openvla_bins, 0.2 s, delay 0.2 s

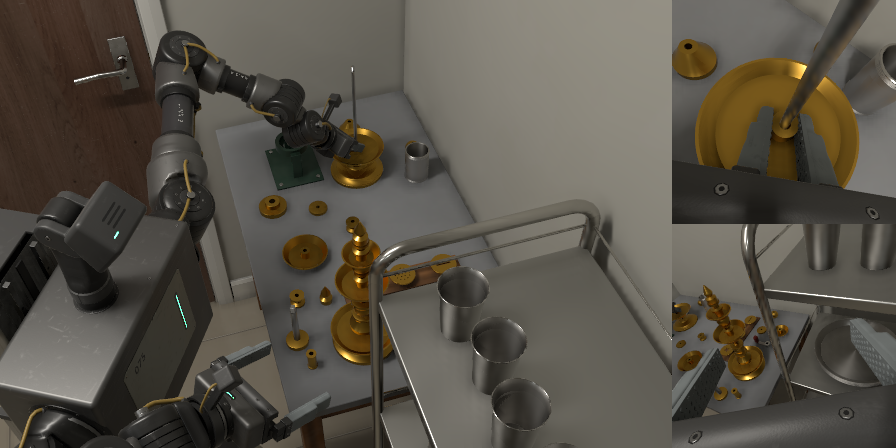R -60 204 1039, 70 -26 66, 69 48 -54, 110. L 47 -193 1878, 57 8 82, 67 53 -52, 20. Base. Camera 2112, -5 -67 -74

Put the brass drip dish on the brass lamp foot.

128 128 128 128 128 128 255 129 132 132 128 128 128 93 128 128 128
